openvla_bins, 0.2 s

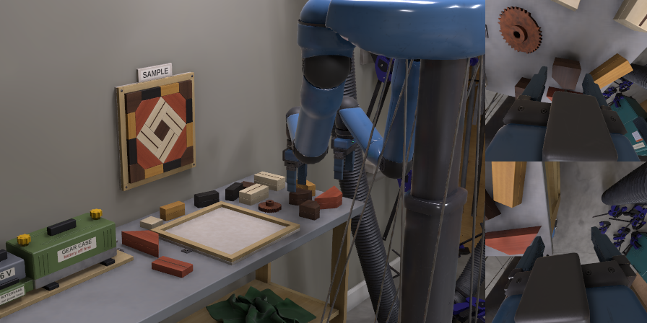R 344 34 2494, 0 95 31, 47 -27 84, 94. L 177 75 2398, 1 96 29, 47 -26 84, 71. Base. Camera 852, 0 -95 -30

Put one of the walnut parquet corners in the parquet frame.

128 128 128 128 128 128 255 129 136 131 128 126 129 193 128 128 128
